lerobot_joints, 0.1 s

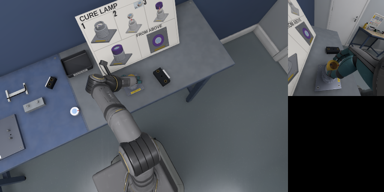R joints 41 17 42 110 -60 73 159, 458 -157 83, 39 -23 -89, -52 -85 0, 36, tips 13 15 105, 18 63 106, 3 63 106. Torso joints 477. Base. Camera 136 -56 904, 26 -13 -96, -47 -89 0
{"j1.pos": 40.6, "j2.pos": 16.9, "j3.pos": 42.5, "j4.pos": 109.9, "j5.pos": -59.8, "j6.pos": 73.0, "j7.pos": 158.6, "grip.pos": 45, "thumb_x.pos": 12.8, "thumb_y.pos": 14.6, "thumb_z.pos": 104.8, "index_x.pos": 18.1, "index_y.pos": 63.1, "index_z.pos": 105.6, "middle_x.pos": 3.3, "middle_y.pos": 63.3, "middle_z.pos": 105.8, "t1.pos": 476.7, "forward.pos": 0.0, "left.pos": 0.0, "turn_left.pos": 0.0}

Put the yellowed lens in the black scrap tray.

{"j1.pos": 40.6, "j2.pos": 17.0, "j3.pos": 42.5, "j4.pos": 109.8, "j5.pos": -59.9, "j6.pos": 73.0, "j7.pos": 158.7, "grip.pos": 24, "thumb_x.pos": 13.3, "thumb_y.pos": 27.1, "thumb_z.pos": 102.8, "index_x.pos": 17.5, "index_y.pos": 54.4, "index_z.pos": 104.0, "middle_x.pos": 3.4, "middle_y.pos": 58.2, "middle_z.pos": 104.2, "t1.pos": 476.7, "forward.pos": 0.1, "left.pos": 0.0, "turn_left.pos": 0.0}
